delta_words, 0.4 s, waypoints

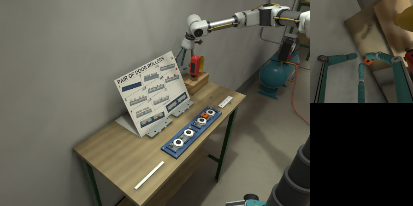R 160 688 1313, -17 97 15, -14 13 -98, 24, tips 0 -19 199, 16 10 200, -16 9 199. Base. Camera 801, -1 60 80, 100 1 0

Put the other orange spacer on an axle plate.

R left 45 down 58 near 48 tipnear 6 cw 3 tipleft 4 open 5t500498501i502501500m498502501 B500500500
